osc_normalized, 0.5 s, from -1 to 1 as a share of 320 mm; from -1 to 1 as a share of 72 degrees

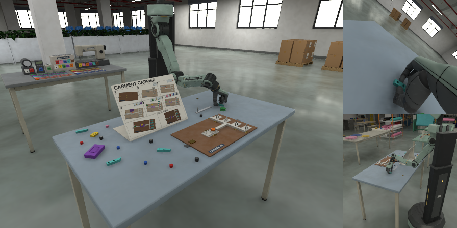R 407 448 848, -3 7 -100, -61 79 7, 4, tips 22 39 128, 24 70 130, 8 54 76, -14 52 68. Base. Camera 1820 113 1387, -92 -2 -40, -2 100 0

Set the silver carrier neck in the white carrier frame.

[0.000, -0.006, 0.081, -0.001, 0.000, -0.028, 0.76, 0.003, -0.016, 0.001, -0.003, 0.023, 0.000, 0.000, 0.001, 0.026, 0.000, -0.005, 0.023, 0.000, 0.000, 0.000]
